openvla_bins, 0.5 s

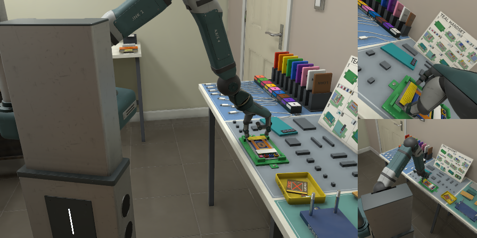R 278 50 1242, 4 88 48, 99 -10 10, 37, tips 15 11 125, 15 82 125, 6 44 74. Base. Camera 573, -3 -92 -38

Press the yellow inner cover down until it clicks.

129 131 132 126 124 130 64 128 133 128 128 124 128 128 128 128 128 128 128
